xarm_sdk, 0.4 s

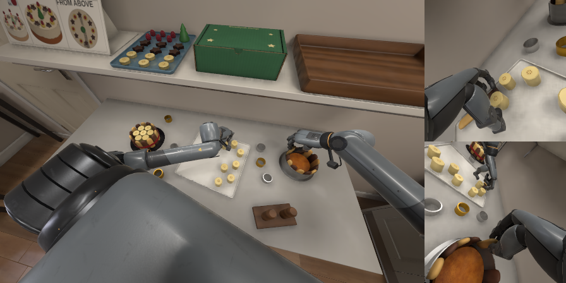R 594 -119 105, 20 2 -98, 19 98 6, 9, tips 16 33 124, 24 57 125, 6 58 124, -13 40 63. L 499 188 33, 0 0 -100, -100 7 0, 29, tips 17 -15 108, 27 -78 109, 6 -44 74, -13 -40 66. Base. Head 30 56. Camera 112 36 659, 48 28 -83, 50 -87 0
right.set_servo_cartesian([594.4, -118.7, 104.6, 176.6, 10.9, 168.5])
right.set_gripper_position(77)
right.move_thumb(16.1, 32.6, 123.8)
right.move_index(24.4, 57.4, 125.1)
right.move_middle(5.6, 58.3, 124.5)
right.move_ring(-13.2, 40.3, 62.7)
left.set_servo_cartesian([499.5, 188.0, 32.6, 179.9, -0.2, -94.2])
left.set_gripper_position(256)
left.move_thumb(17.1, -15.4, 107.6)
left.move_index(26.8, -77.6, 109.0)
left.move_middle(5.6, -44.1, 74.4)
left.move_ring(-13.1, -40.1, 66.4)
base.move(0.0, 0.0, 0.0)
head.move(30.1, 55.9)

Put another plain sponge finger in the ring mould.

right.set_servo_cartesian([591.6, -114.9, 77.6, 179.7, 11.0, 168.9])
right.set_gripper_position(0)
right.move_thumb(15.9, 35.4, 122.5)
right.move_index(24.4, 55.3, 124.4)
right.move_middle(5.6, 57.4, 124.4)
right.move_ring(-13.2, 40.4, 63.1)
left.set_servo_cartesian([499.4, 187.9, 26.5, 180.0, -0.2, -94.2])
left.move_thumb(17.2, -15.6, 107.6)
left.move_index(26.6, -77.1, 109.0)
left.move_middle(5.6, -44.1, 74.5)
left.move_ring(-13.3, -40.2, 65.8)
